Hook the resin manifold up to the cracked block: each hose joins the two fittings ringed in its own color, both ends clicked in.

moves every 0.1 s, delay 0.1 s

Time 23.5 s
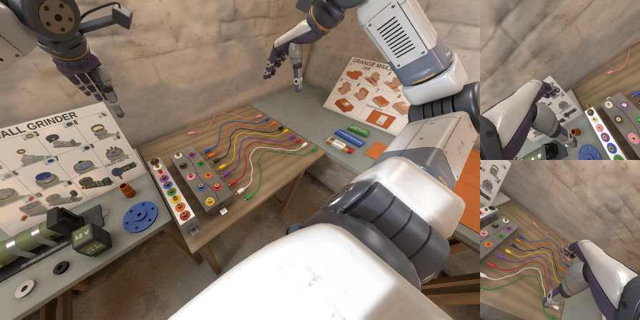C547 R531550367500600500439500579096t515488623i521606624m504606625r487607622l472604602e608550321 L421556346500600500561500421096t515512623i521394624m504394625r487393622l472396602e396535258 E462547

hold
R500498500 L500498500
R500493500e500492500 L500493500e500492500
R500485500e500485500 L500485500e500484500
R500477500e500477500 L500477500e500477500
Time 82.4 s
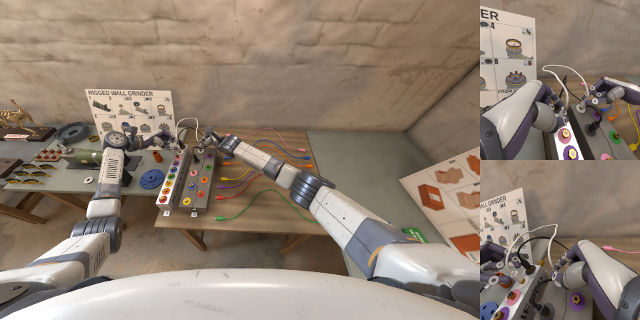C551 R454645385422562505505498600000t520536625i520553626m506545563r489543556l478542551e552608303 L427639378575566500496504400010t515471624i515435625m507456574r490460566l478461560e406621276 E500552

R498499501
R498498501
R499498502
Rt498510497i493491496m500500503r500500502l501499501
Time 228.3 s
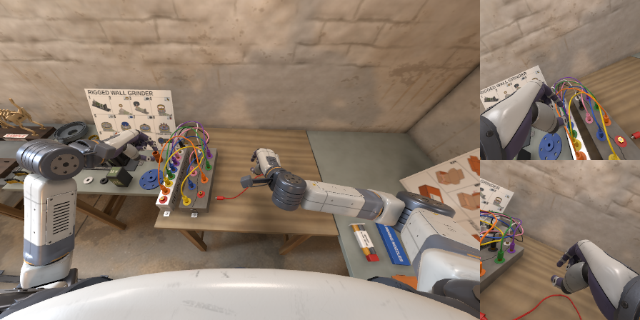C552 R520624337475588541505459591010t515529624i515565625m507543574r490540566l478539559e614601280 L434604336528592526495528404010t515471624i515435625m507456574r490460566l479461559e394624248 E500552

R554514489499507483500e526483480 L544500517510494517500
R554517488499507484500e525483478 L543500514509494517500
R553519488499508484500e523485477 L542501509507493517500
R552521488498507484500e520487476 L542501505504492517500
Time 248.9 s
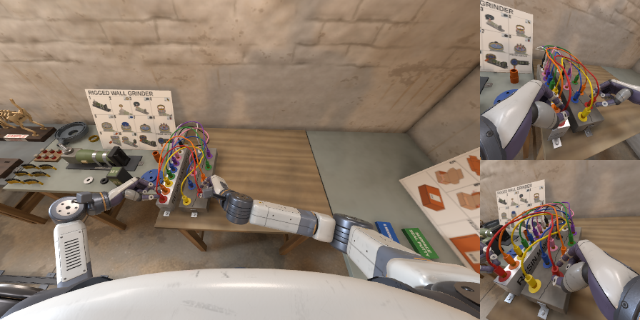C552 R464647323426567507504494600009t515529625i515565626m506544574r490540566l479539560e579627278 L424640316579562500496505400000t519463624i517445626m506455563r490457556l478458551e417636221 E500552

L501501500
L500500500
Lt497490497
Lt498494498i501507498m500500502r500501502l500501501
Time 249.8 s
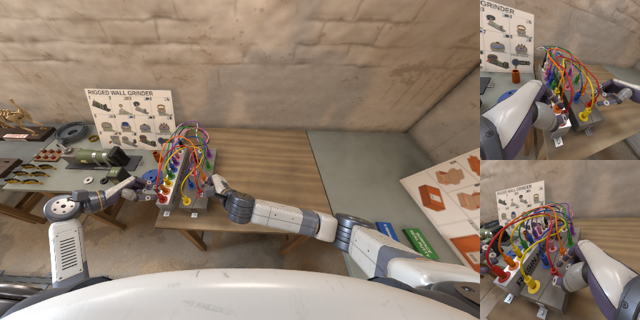C552 R467644323427567507505494600009t515529625i515565626m506544574r490540566l479539560e583625278 L422637316578562499496504400007t515469624i515438625m506456572r490460564l479461558e413634222 E500552

R529475497 L470476500i500499500m500500502r500500501l500500501
R532473497 L467473501r500500501e477490513
R533473497 L466472501e477489514
R533473498 L467473500
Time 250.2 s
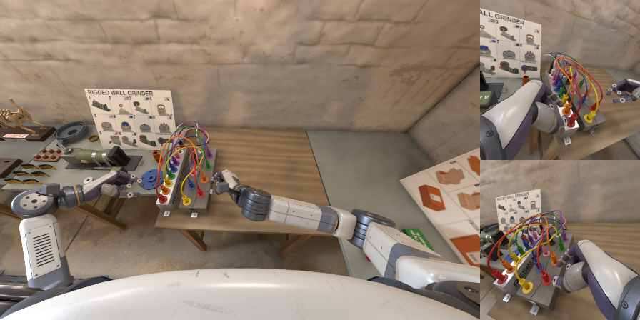C552 R480633322427567507505494600009t515529625i515565626m506544574r490540566l479539560e595619278 L408626316578562499496504400010t515471624i515436625m506457574r490460566l479461559e404631227 E500552

R531475497 L469475500
R528477497 L472477500
R523481498 L477481500
R518485499e519484500 L482486500
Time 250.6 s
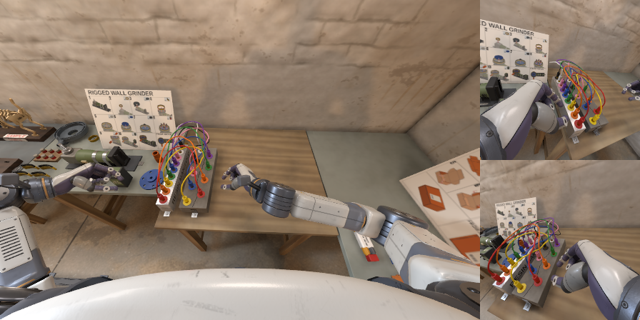C552 R492624321427567507505494600009t515530625i515565626m506544574r490540566l479539560e606612277 L396617316578562499496504400010t515471624i515436625m506457574r490460566l479461559e395625231 E500552

R513490499 L486490501
R509493500 L490493501
R505496500 L495496500
R503498500 L498498500
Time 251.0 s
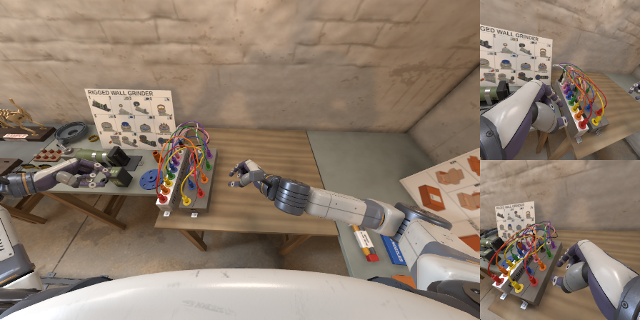C552 R496620320427567507505494600009t515530625i515565626m506544574r490540566l479539560e610608277 L392613316578562499496504400010t515471624i515436625m506457574r490460566l479461559e392623233 E500552

hold
L500500500
hold
hold
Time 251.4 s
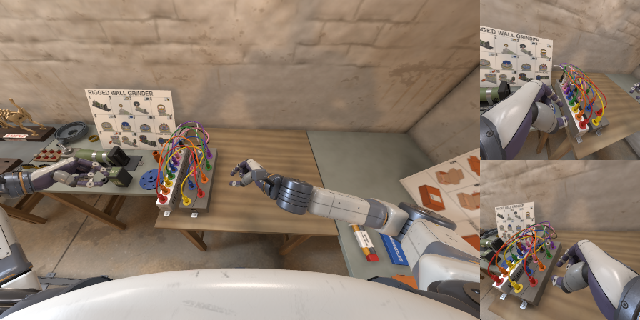C552 R496620320427567507505494600009t515530625i515565626m506544574r490540566l479539560e610608277 L392613316578562499496504400010t515471624i515436625m506457574r490460566l479461559e392623233 E500552

hold
hold
hold
hold
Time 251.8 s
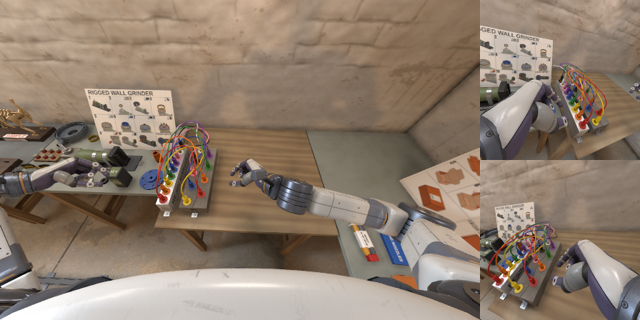C552 R496620320427567507504494600009t515530625i515565626m506544574r490540566l479539560e610608277 L392613316578562499496504400010t515471624i515436625m506457574r490460566l479461559e392623233 E500552

hold
hold
hold
hold
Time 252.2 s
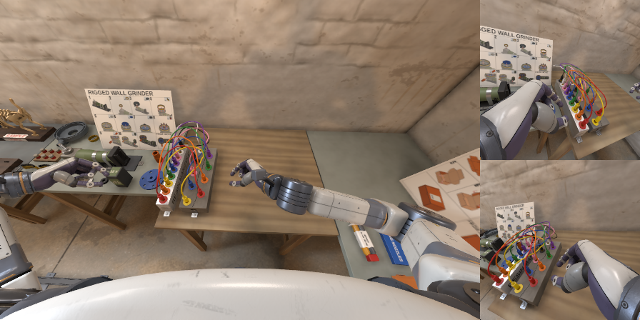C552 R496620320427567507504494600009t515530625i515565626m506544574r490540566l479539560e610608277 L392613316578562499496504400010t515471624i515436625m506457574r490460566l479461559e392623233 E500552

done
